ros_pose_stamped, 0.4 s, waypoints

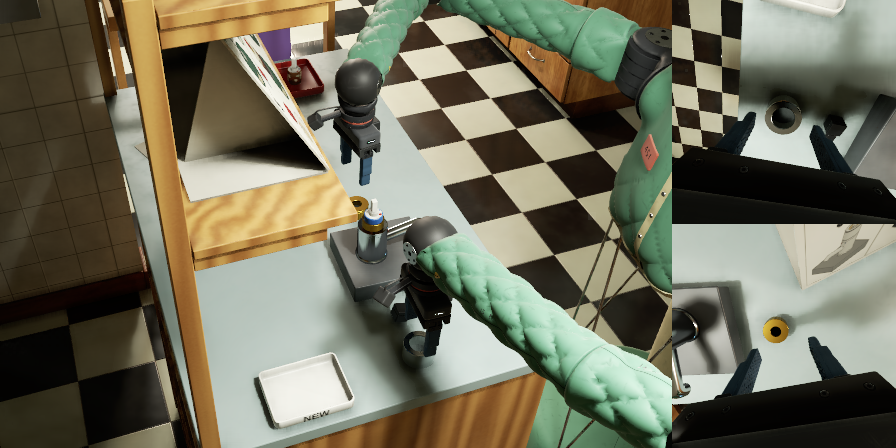R 702 -183 107, 0 0 -100, 34 -94 0, 66. L 650 223 68, 0 1 -100, 17 -99 -1, 76. Base. Camera 932 1125 1185, -11 -72 -68, -99 14 1
right_pose: {position: {x: 0.7022, y: -0.1828, z: 0.1067}, orientation: {x: 0.985, y: 0.174, z: 0.001, w: 0.001}}
right_gripper: {position: 0.0661}
left_pose: {position: {x: 0.6505, y: 0.2231, z: 0.0685}, orientation: {x: -0.996, y: -0.085, z: -0.002, w: 0.003}}
left_gripper: {position: 0.0757}
base: {forward: 0.0000, left: 0.0000, turn_left: 0.000}

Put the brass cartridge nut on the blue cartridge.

right_pose: {position: {x: 0.6992, y: -0.1654, z: 0.0605}, orientation: {x: 0.982, y: 0.187, z: 0.001, w: -0.002}}
left_pose: {position: {x: 0.6503, y: 0.2228, z: 0.0686}, orientation: {x: -0.996, y: -0.086, z: -0.002, w: 0.003}}
base: {forward: 0.0001, left: 0.0000, turn_left: 0.000}
